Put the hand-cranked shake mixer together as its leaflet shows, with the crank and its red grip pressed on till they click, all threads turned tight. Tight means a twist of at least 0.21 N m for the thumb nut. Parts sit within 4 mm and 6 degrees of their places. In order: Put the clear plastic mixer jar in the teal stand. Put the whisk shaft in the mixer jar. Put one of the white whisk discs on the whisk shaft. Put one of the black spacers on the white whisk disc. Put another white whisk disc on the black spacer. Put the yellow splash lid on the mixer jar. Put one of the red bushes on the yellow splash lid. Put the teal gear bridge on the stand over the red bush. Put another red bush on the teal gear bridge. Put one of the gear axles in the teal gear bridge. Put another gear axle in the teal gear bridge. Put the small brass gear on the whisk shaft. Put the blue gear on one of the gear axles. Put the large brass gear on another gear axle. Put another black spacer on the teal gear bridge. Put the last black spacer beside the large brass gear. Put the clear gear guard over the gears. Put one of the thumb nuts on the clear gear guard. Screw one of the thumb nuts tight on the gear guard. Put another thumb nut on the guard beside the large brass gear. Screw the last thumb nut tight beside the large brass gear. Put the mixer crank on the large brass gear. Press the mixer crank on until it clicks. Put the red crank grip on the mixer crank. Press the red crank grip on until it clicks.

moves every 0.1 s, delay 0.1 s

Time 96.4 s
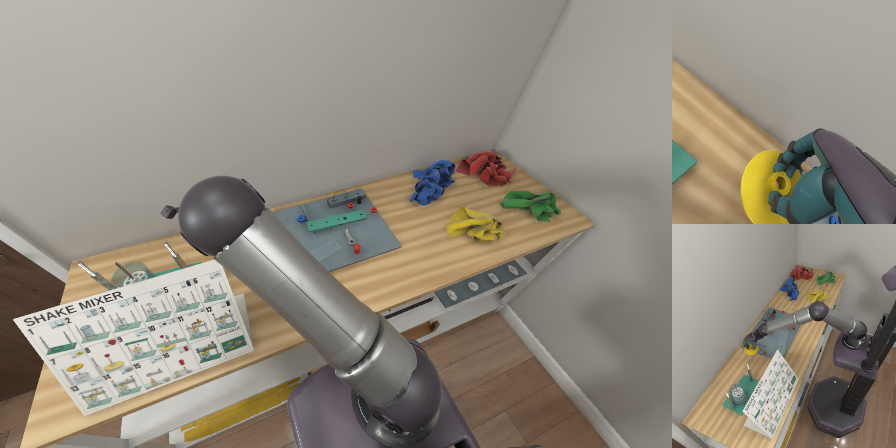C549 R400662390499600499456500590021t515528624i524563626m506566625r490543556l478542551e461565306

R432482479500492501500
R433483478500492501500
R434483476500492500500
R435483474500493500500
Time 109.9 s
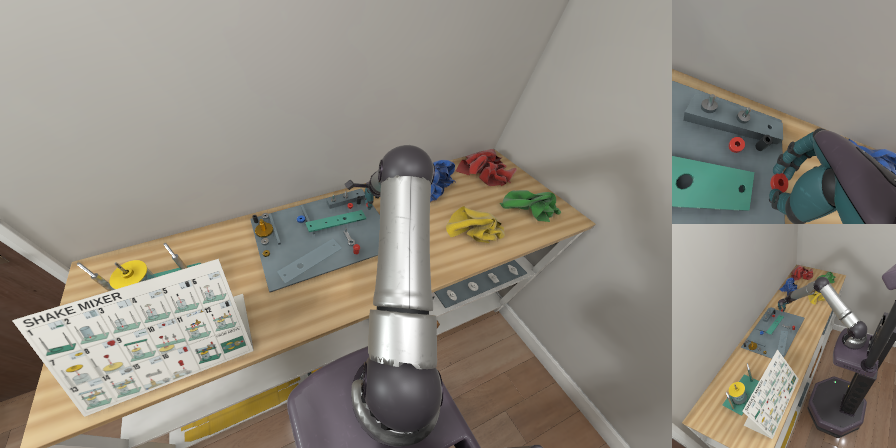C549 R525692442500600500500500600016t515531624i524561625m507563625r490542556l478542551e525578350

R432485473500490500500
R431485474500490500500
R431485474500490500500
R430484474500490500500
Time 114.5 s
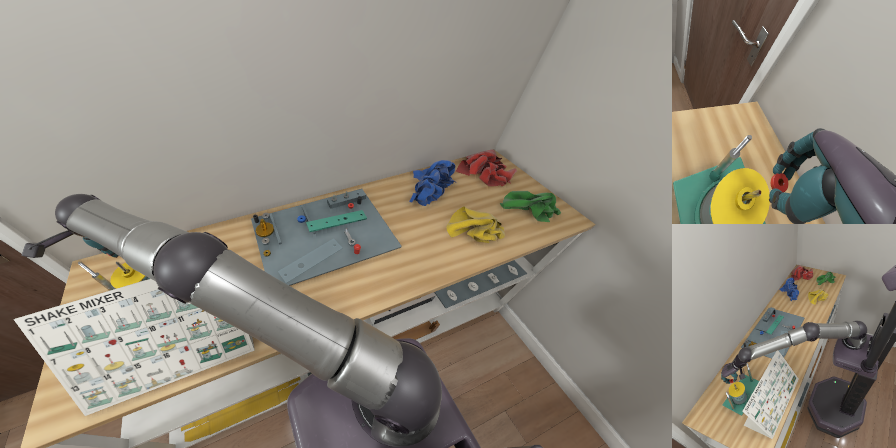C549 R345653358500600500419500559016t515531624i524561625m507563625r490542556l478542551e447585303

R504500494
R505502489500500499500
R505504487
R505506488
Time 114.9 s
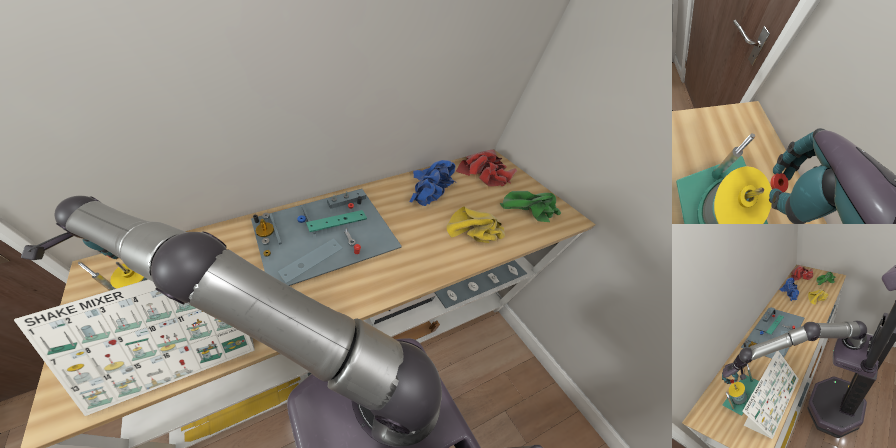C549 R345653355500600500419500559016t515531624i524561625m507563625r490542556l478542551e447584302

R504507492
R503507496t502511497m499494498r500501499
R502508498
R502511499
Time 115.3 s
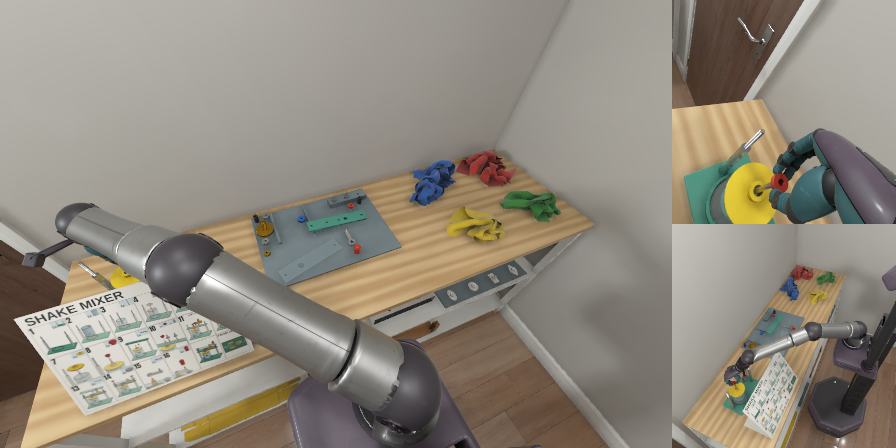C549 R346656354501600500419500559016t516531624i524561625m506563625r490543556l478542551e447583301

R502516499
R502520499
R502524499
R502526499
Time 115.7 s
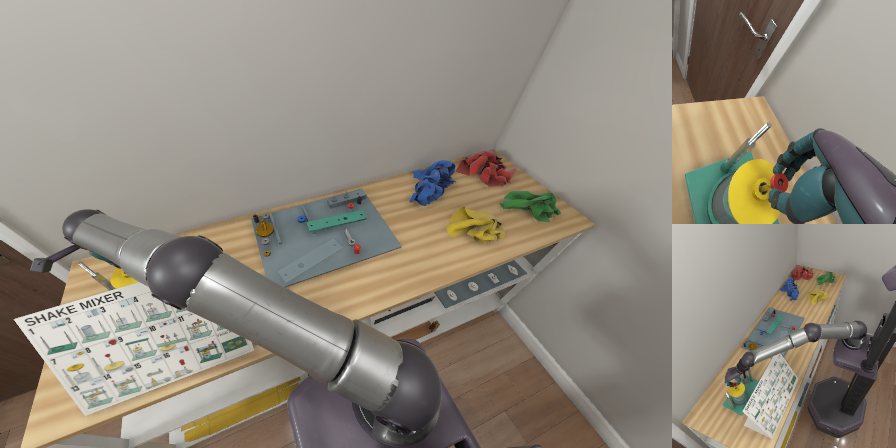C549 R346662354501600500419500559015t516531624i524561625m506562625r490543556l478542551e446585301

R502524499
R502519499
R502512499
hold
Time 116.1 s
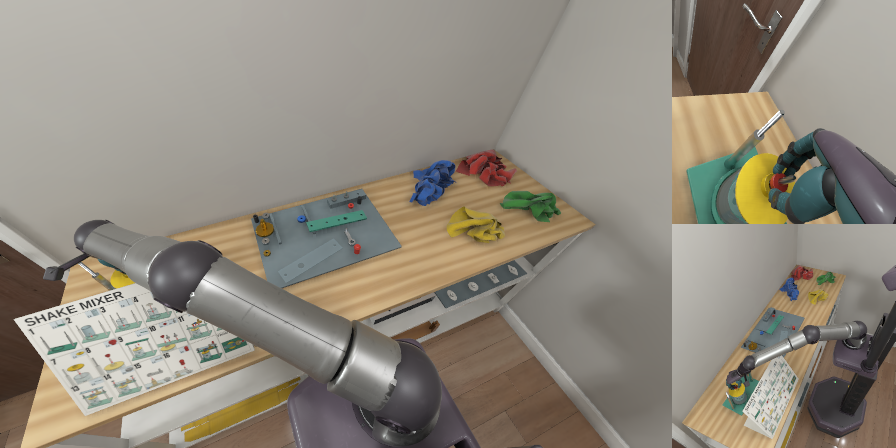C549 R346669353501600500419500558015t516531624i524561625m506562625r490543556l478542551e445588301

hold
hold
Rt500508498i499496499m500496499
R502499499t500503500i500499500m500499500
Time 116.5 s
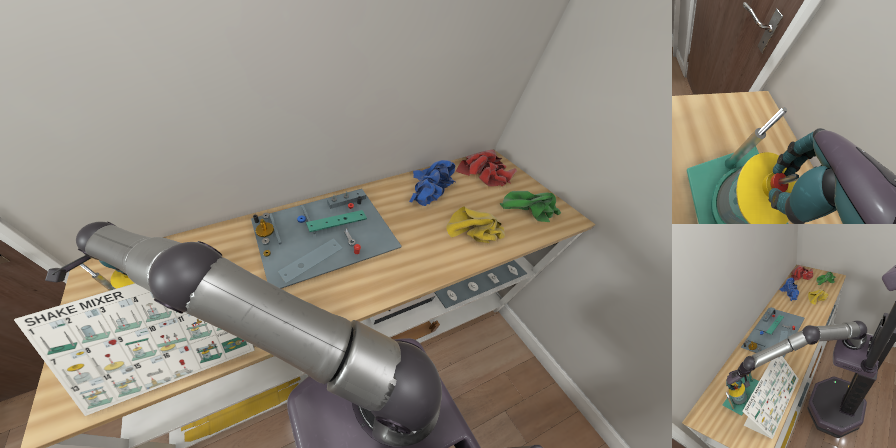C549 R346669354501600501419500559016t516531624i524561625m506563625r490543556l478542551e445588301

R502498499t500499500i500501500m500501500
R502494500t500497500i500503500m500503500
R502482500t500495500i500505500m500505500
R502468500t500499500i500502500m500501500r500499502l500500501
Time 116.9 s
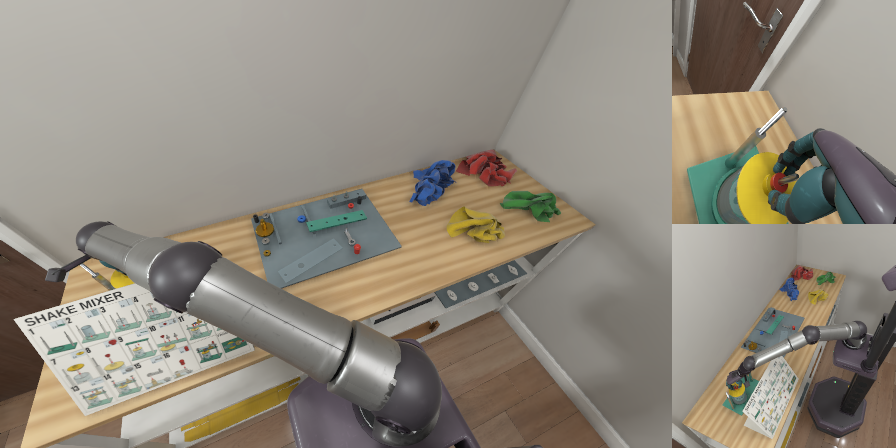C549 R346668354501600500419500559022t515528625i524565626m506566626r490543556l478542551e445588301

R505451501500501500500t500493500i500508500m500507500r500500503
R510441503500502500500t500483500i500518500m500517500r500499503l501498505
R525443511500504501500r500498506l501499503
R541453519499505501500l501497504
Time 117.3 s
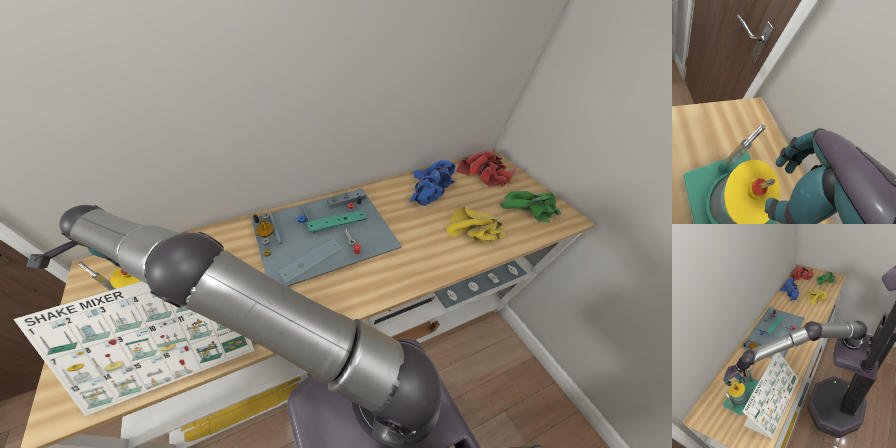C549 R348652355500600500420500560052t515513625i524581626m506581626r490541560l478540555e449579300

R555468527499506500500r500500504l501498503
R563481531499507500500r500500502
R566492532500507500500r500500502l500500502
R567499532500507500500r500500502
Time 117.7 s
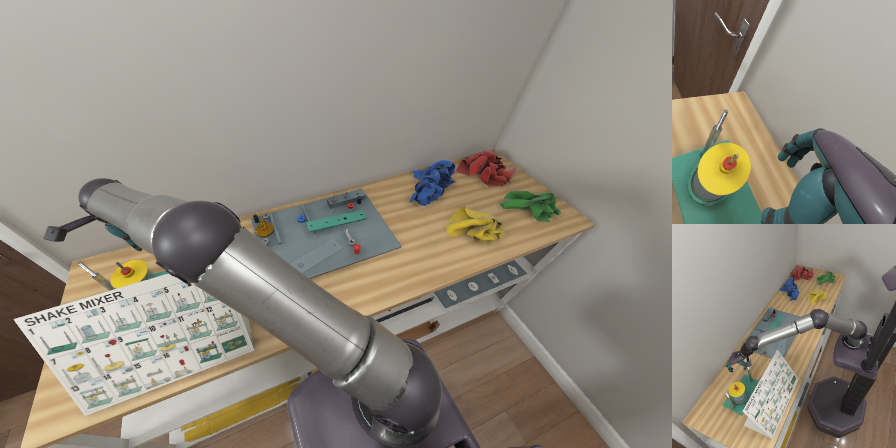C549 R366644364500600500424500566059t515510625i524584626m506584626r490540564l479538558e459565301

R568504532500507500500l500501501
R568507533499507500500
R568510533499507501500
R567512533499507501500
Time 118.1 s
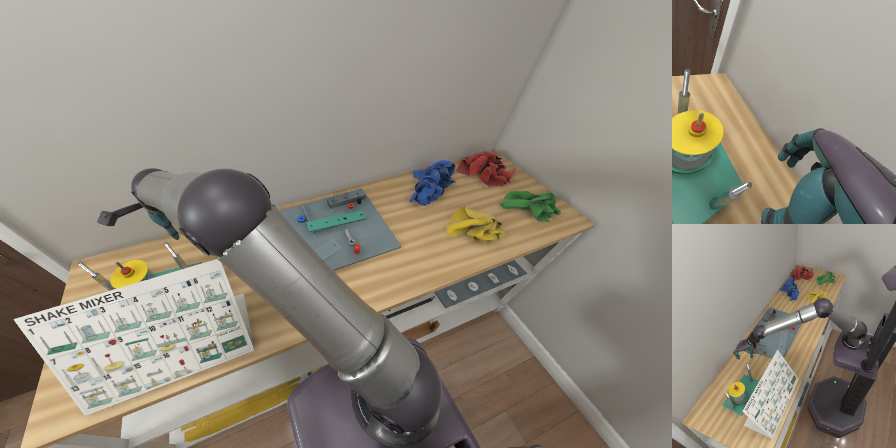C549 R386646375499600499430500571059t515510625i524584626m506584626r490540566l478539559e469556305

R566515532500507501500l500500501
R566516532500507500500
R566517531500507500500
R566518532500507500500
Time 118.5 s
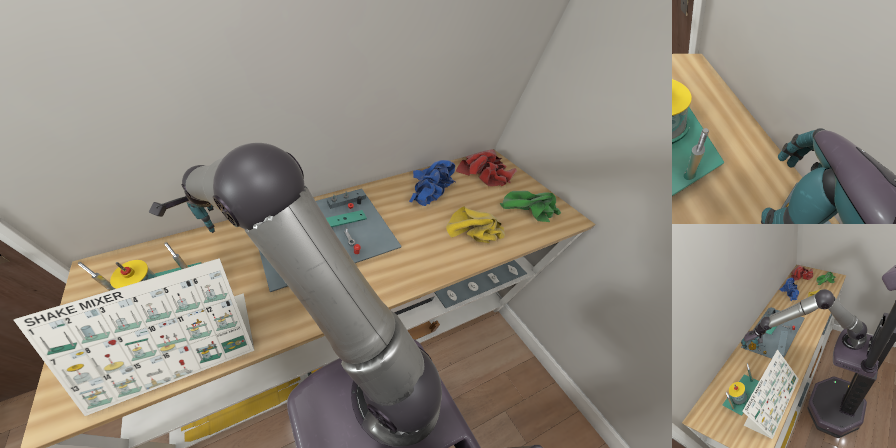C549 R407652385499600499435500576059t515510625i524584626m506584626r490540566l478539560e478553311

R566519532500507500500
R566519532500506501500
R565521531500506501500
R565521532500507501500
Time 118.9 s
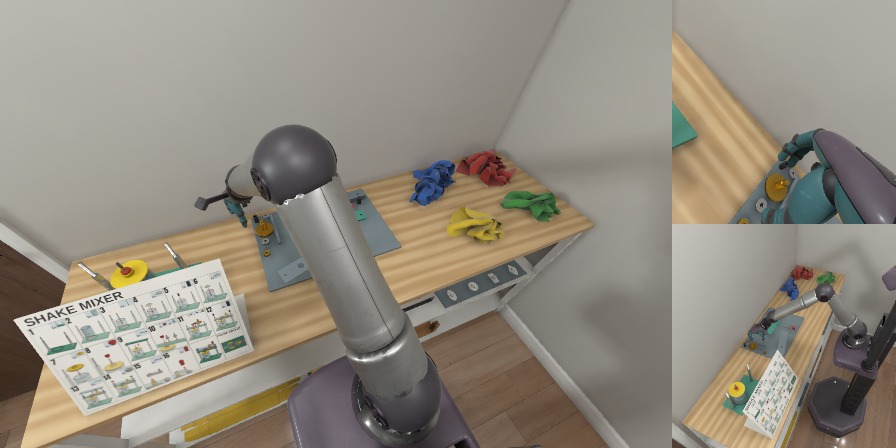C549 R427658396498600499441500581059t515510625i524584626m506584626r490540566l478539560e488552319

R565523531499507500500
R564523531500507500500
R564525531500507501500
R564525531500507501500
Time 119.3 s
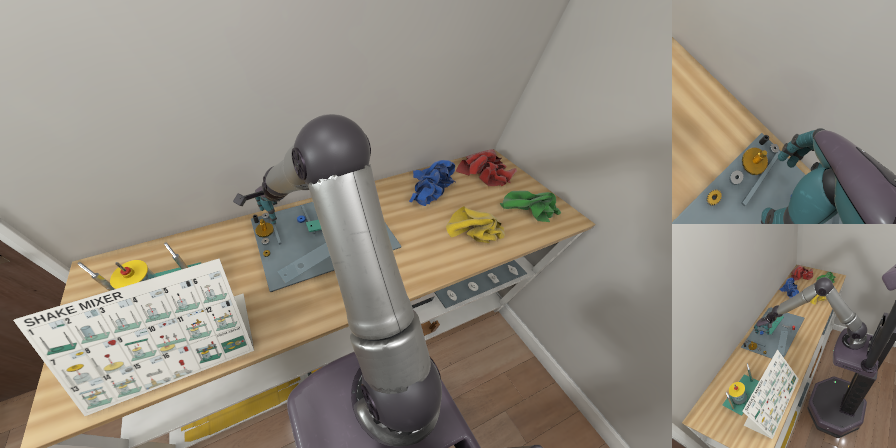C549 R446665406498600499447500585059t515510625i524584626m506584626r490540566l478539560e499555328

R564526531500507501500
R564527531500507501500
R563528531500507501500
R562529530500507501500
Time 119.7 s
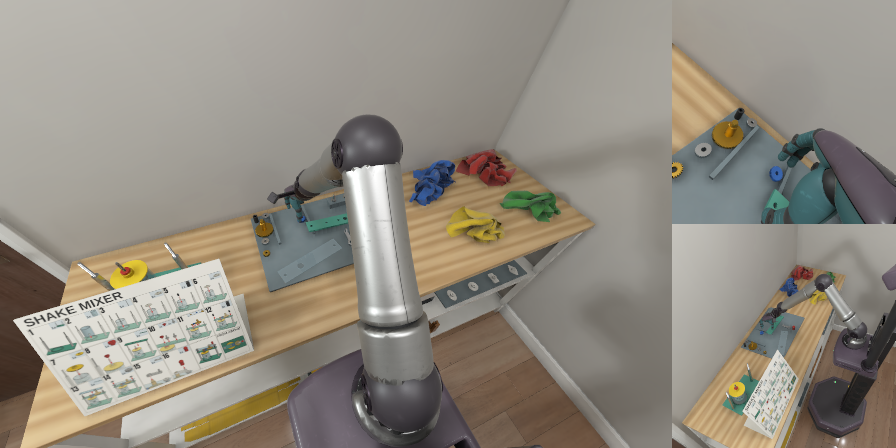C549 R466674416497600499454500589059t515510625i524584626m506584626r490540566l478539560e511560337

R561531530500507501500
R561532529500507501500
R559535528500507500500
R555536526500507500500
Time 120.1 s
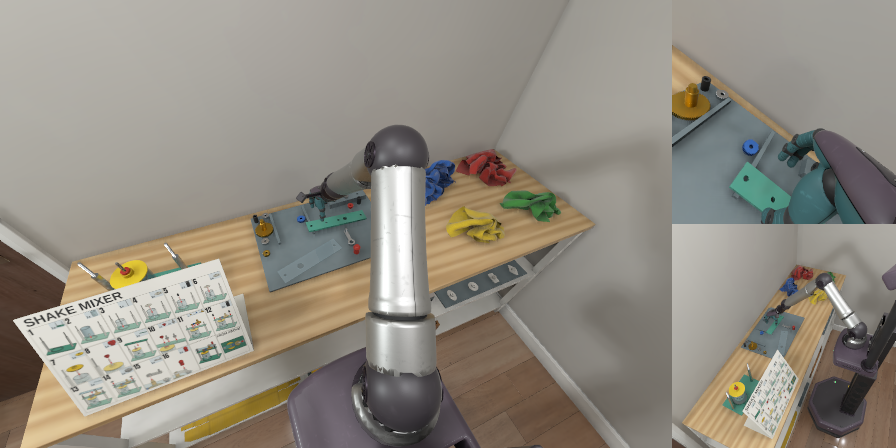C549 R484684425496600499460500592059t515510625i524584626m506584626r490540566l478539560e524569345

R545535521500506500500
R533531515
R519521508501503500500
R510511504
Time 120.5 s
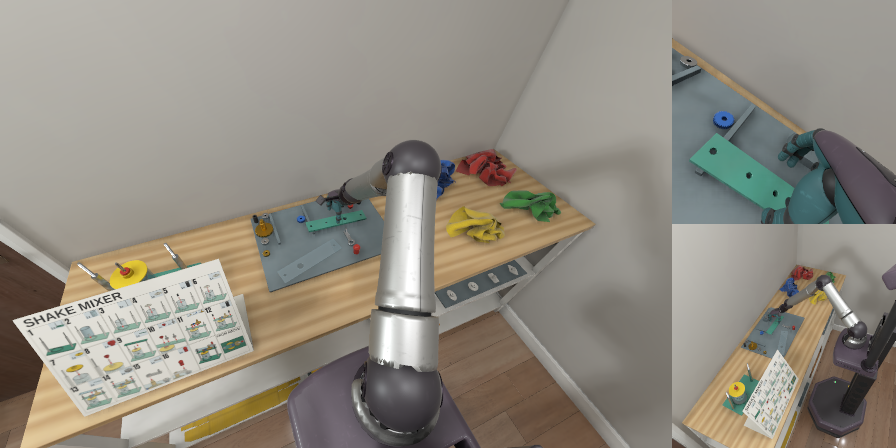C549 R496695431496600499465500594059t515510625i524584626m506584626r490540566l478539560e531579350

hold
hold
hold
hold
hold
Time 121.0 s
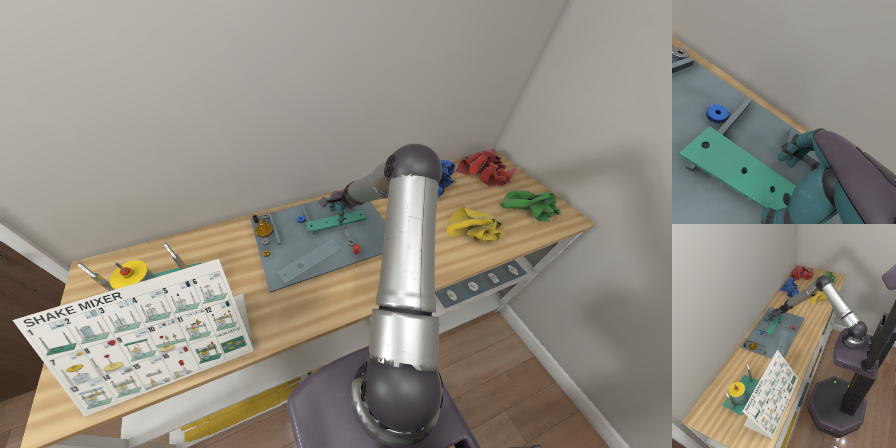C549 R497696432496600499466499594059t515510625i524584626m506584626r490540566l478539560e532580350

hold
R499499499
R498499499
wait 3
R500506498500500501500
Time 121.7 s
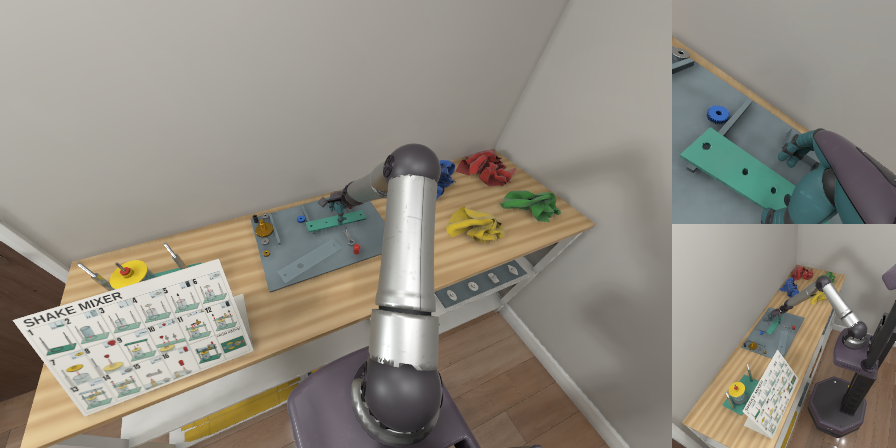C549 R497696432496600499466499594059t515510625i524584626m506584626r490540566l478539560e531580350

R500512498
R500517498
R500517498500500501500
R500514498
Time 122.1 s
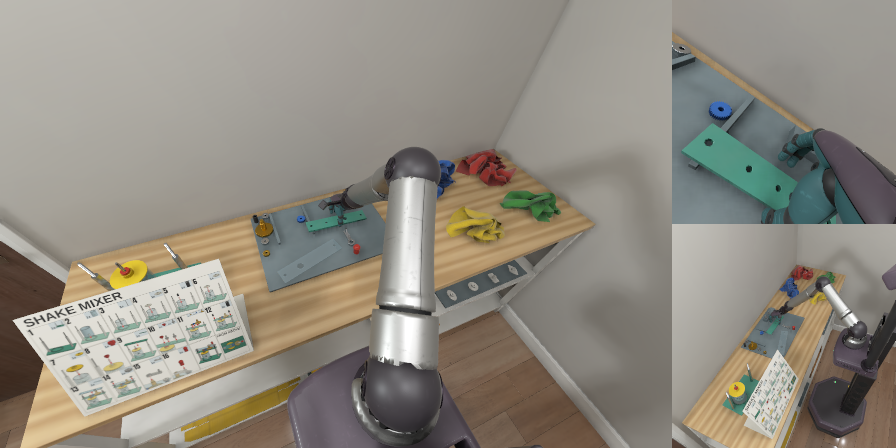C549 R497700432495600499466499594059t515510625i524584626m506584626r490540566l478539560e532583352

R500509499t500504500i500496500m500495500
R500505499
Rt500504500i500496500m500494500
Rt500504500i500495500m500494500
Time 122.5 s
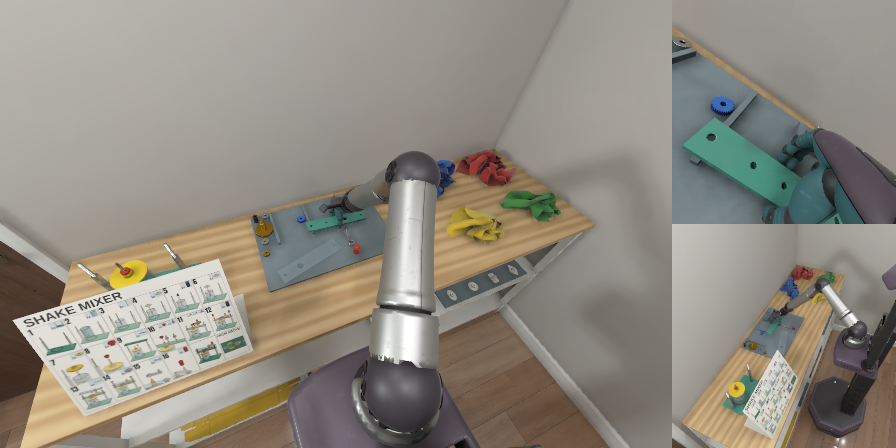C549 R496703432494600499466499594051t516513625i524580626m506579626r490540566l478539560e533585352

R500500499t499504500i500495500m501494500
Rt499504500i500494500m501499500
Rt500499499i500494499
Rt500506499i499497499m500496498l501500499
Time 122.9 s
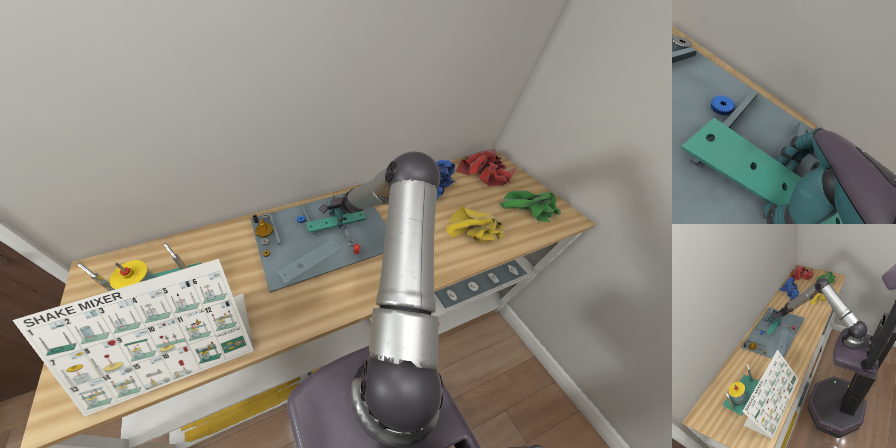C549 R496703432494600499466499594046t515515625i524575626m507576626r490540566l478539560e533585353

Rt501513498i499494499m499492498r500500497l501500497
Rt502520497i499493499m499491498
R500498499r500500497l501500497
R500492499i499491499m500491498r500500497l501501497
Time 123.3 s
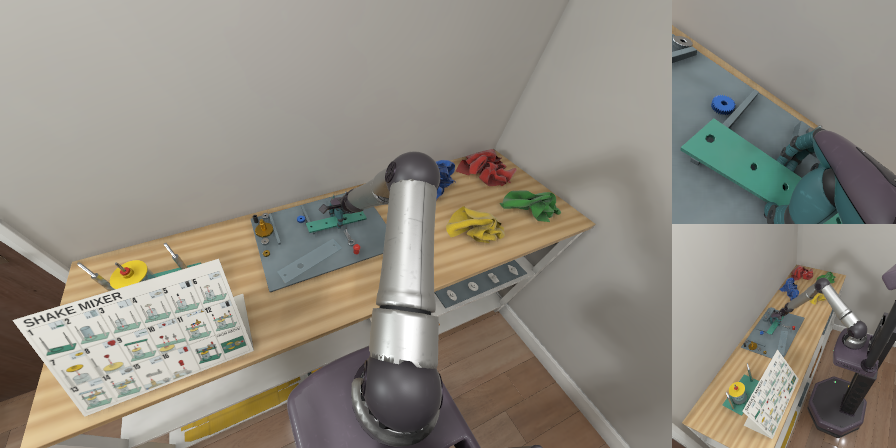C549 R496703432494600499466499594043t515516624i524574625m506575625r490540563l479539557e533585353

R500485499
R500476499t501518497i499491498m500490497r500500497l500500498
R500472499r500501497l500500498
R500476500
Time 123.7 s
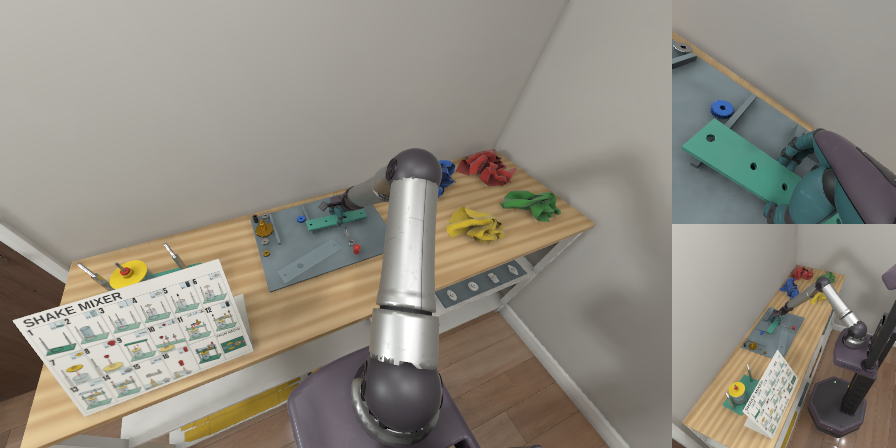C549 R496698431494600499466499594043t515516624i523574625m506574625r490541559l479540554e533581351

hold
R500493499r500501498l500501498
hold
hold
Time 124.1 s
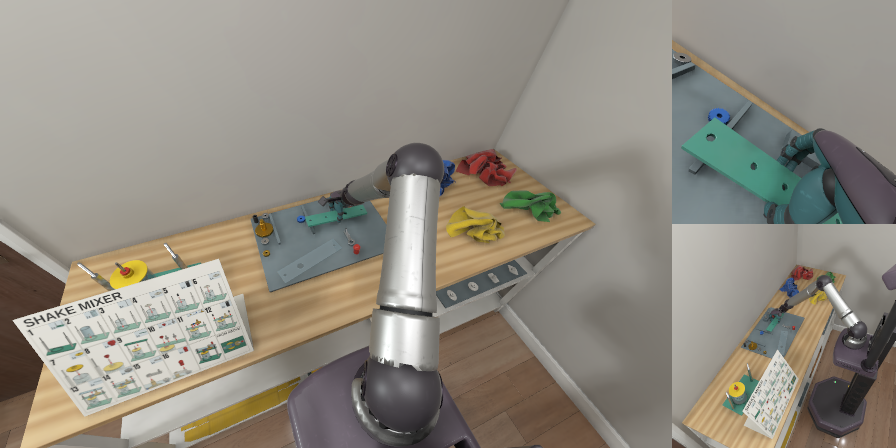C549 R496694431494600499466499594043t515516624i523574625m506574625r490542557l479541552e532579350

Rr499501499l500501499
R501497499500501500500
R503494498500504500500
R506491496500509499500
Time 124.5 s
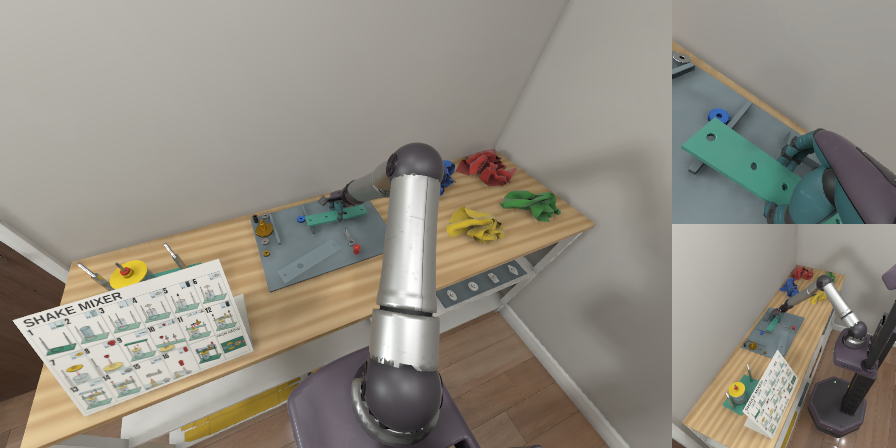C549 R497694431494600499467499595043t515516624i523574625m506574625r490543556l478542551e532578349

R511489493500515499500
R516489490500519499500
R521491488500522499500
R524493486500523499500
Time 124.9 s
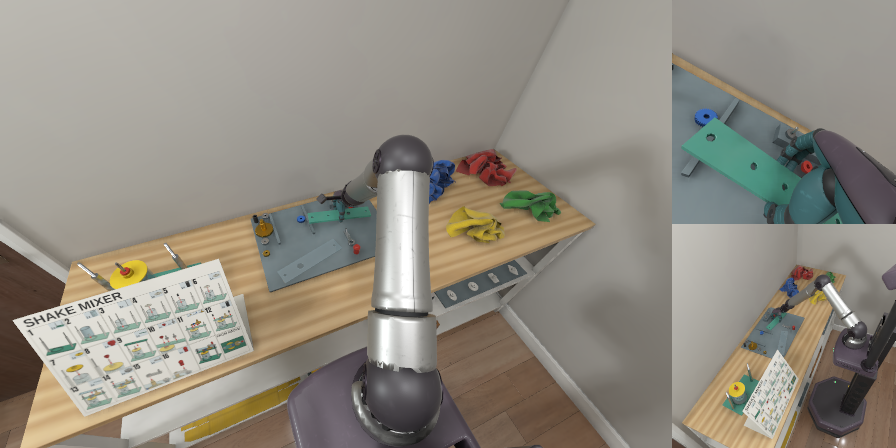C549 R501691429495600500485500599043t515516624i523574625m506574625r490543556l478542551e523572347

R525496486500524498500
R525497486500524498500
R525498487500524498500
R525499487500524498500
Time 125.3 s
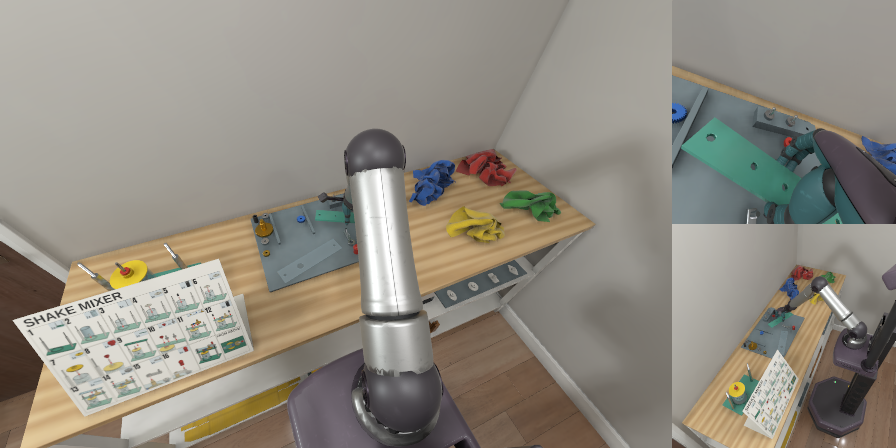C549 R509691425496600500511500599043t515516624i523574625m506574625r490543556l478542551e509569343

R525500487499524499500
R525501486499524499500
R525502486499524499500
R525503486499524498500
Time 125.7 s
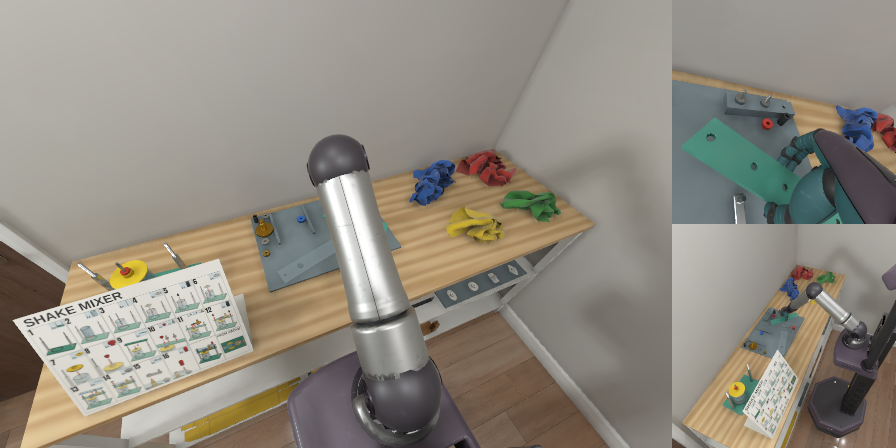C549 R516692421497600500536501593043t515516624i523574625m506574625r490543556l478542551e494571341

R525503487499524498500e446529491
R525504487500524498500t500519497i500492499e448534492
R524505487500523498500e452538492
R523506487500523499500
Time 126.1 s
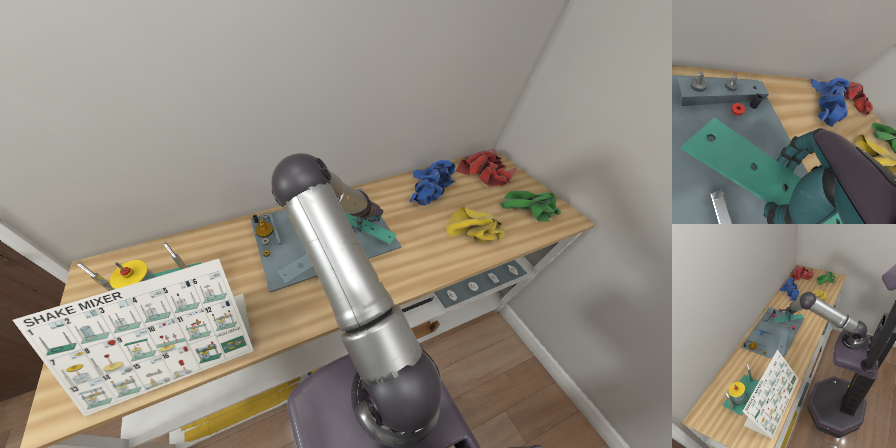C549 R524693417499600500559501581043t515516625i524574625m506574625r490543556l478542551e479580338

R522509488499523499500
R521510489499522499500
R516511492499519499500
R511510494500516499500
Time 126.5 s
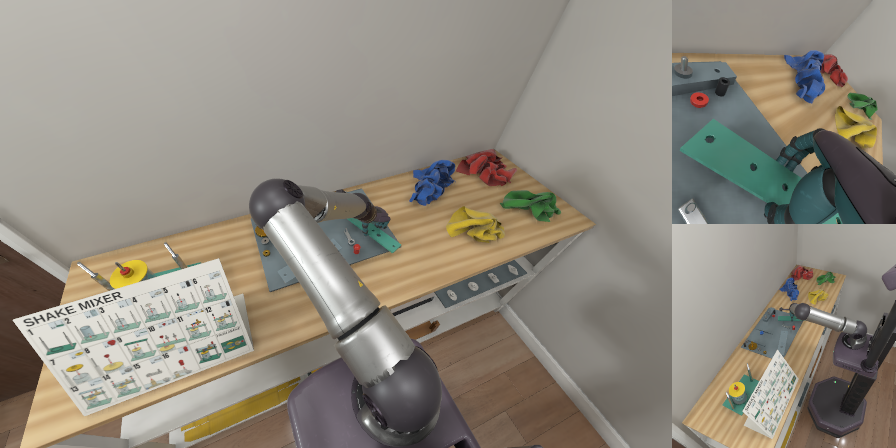C549 R531697414499600499577501564043t515516625i524574626m507574625r490543556l478542551e469592337

hold
hold
R502500499
hold
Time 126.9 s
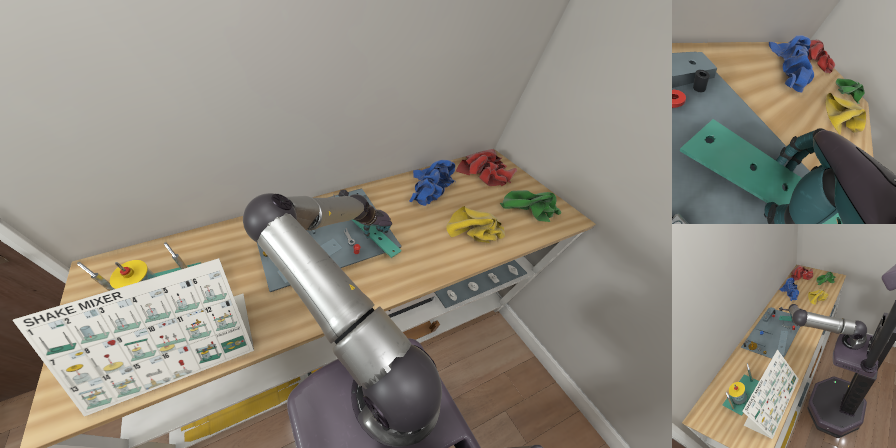C549 R532698413500600500582500557043t515516625i524574626m507574625r490543556l478542551e466598337

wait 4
R502500499
hold
hold
hold
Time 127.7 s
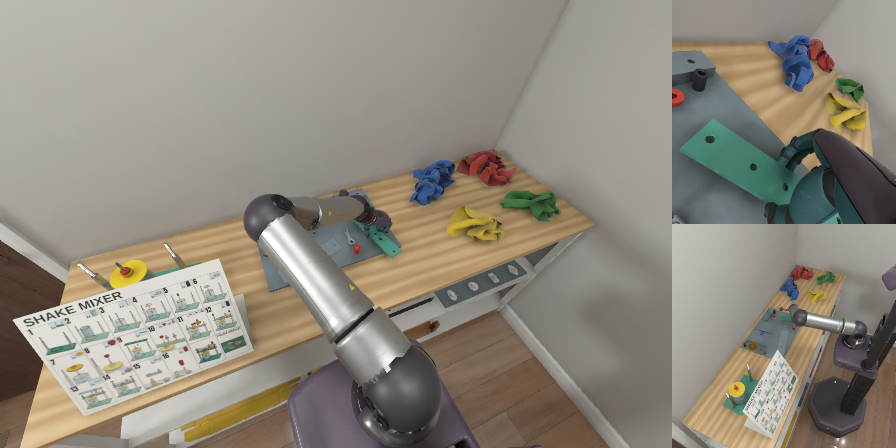C549 R532699413500600500582500557043t515516625i524574626m507574625r490543556l478542551e466598337

hold
R501504499500502501500
R501509499500503502500
R501512499t502519496
R500511499
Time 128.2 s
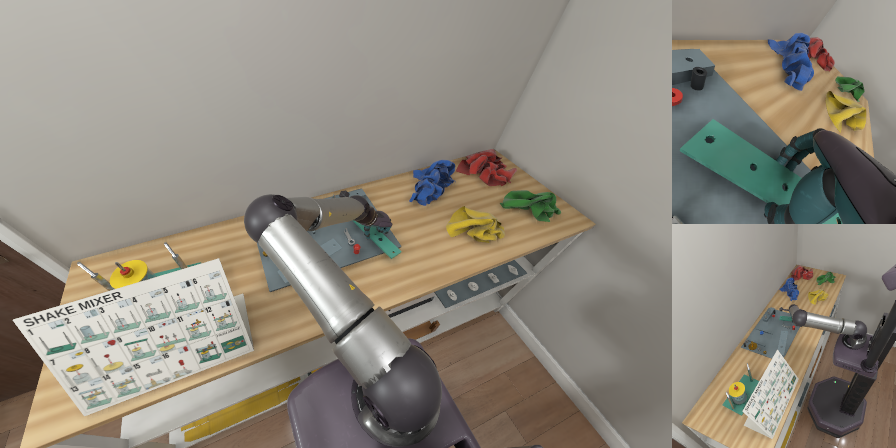C549 R532701413499600500583501556043t515516625i524574626m507574625r490543556l478542551e466600338

hold
R500503499
hold
hold
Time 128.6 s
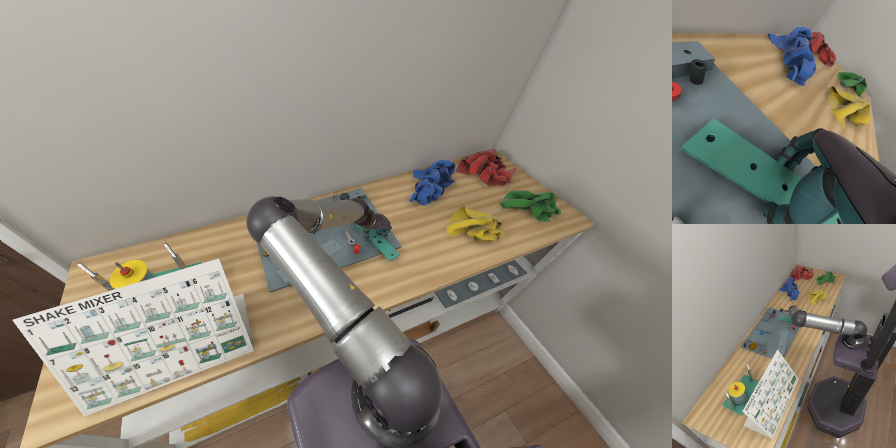C549 R532703413498600500583502555043t515516624i524574626m507574625r490543556l478542551e466601338

Rt500509499i499496499m500495499
R501499500t500499500i500499500m500499500
R501498500t500498500i500502500m500502500
R501496500t500497500i500505500m500505500
R501489499t500497500i500507500m500507500r500499502l500499501
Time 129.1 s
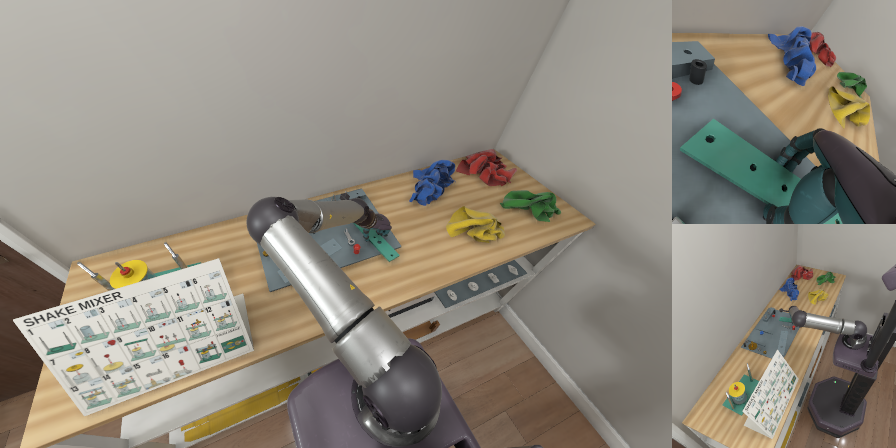C549 R532703413498600500583502555047t515513624i524575626m507575625r490543556l478542551e466601338

R501484499i500505500r500499504l501498505
R501486499t500501500i500502500m500502500l500499504
R501491499t500501500r500499506l501498504
Rl501499504
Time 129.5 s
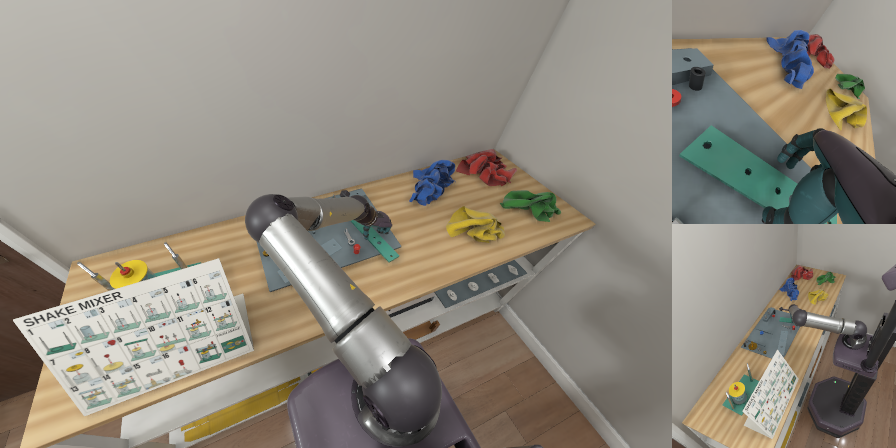C549 R532699413498600500583502555054t515512624i524581626m507581625r490541560l478540555e466598337

Rr500499505l501500504
Rr500500502
Rt500501500r500500501
hold
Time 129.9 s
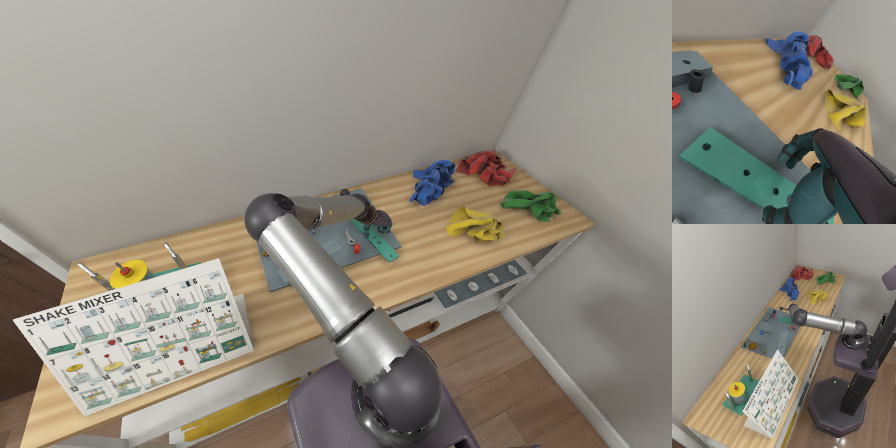C549 R532699413498600500583502555053t515513624i524581626m507581625r490540565l479539559e466598337

Rt500498501i499504501m499495498
Rt500490501i497512501m498482489
Rt500482500i494519500m499469471
Rt500480498i494519497m501470458r500500501
Rt500486498i494511497m502485466
